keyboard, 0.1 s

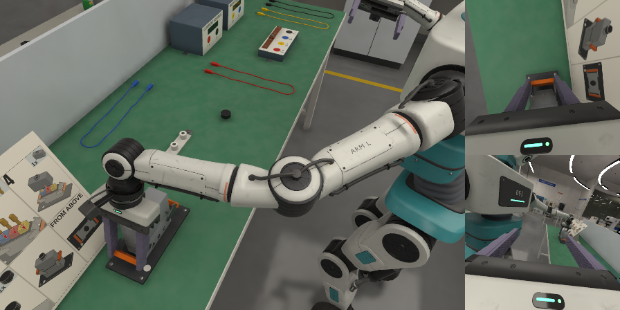R 438 445 985, -39 7 -92, -91 -14 38, 128. L -200 706 368, -10 97 -23, -92 -1 39, 62. Base. Camera 753, 3 71 70, 100 -4 0

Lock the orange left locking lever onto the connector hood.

L> d1 r5 w2 k3 j1 x12
